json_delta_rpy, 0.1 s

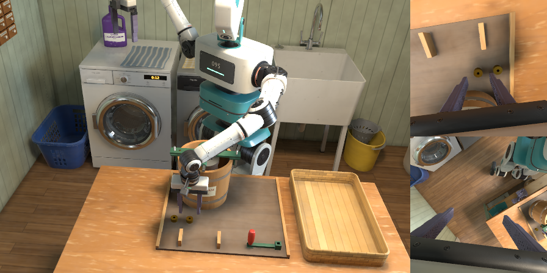R 343 -375 530, 0 0 -100, 0 100 0, 128. L 561 278 72, -10 -9 -99, 66 -75 0, 56. Base. Camera 1353 1078 1139, -61 -57 -55, -70 71 4

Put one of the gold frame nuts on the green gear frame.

{"left": {"grip": 0.33}}
